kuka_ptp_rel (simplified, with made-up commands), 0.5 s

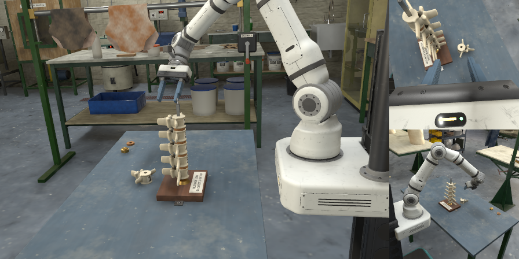R joints 31 24 105 43 71 50, 533 -117 260, 17 64 -75, 97 -22 3, 52. Torso joints 525. Base. Camera 245 1035 557, 16 -93 -33, -99 -15 -6

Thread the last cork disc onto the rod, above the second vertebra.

PTP_REL {A1 3.26, A2 14.09, A3 -14.33, A4 5.17, A5 -7.53, A6 9.54}
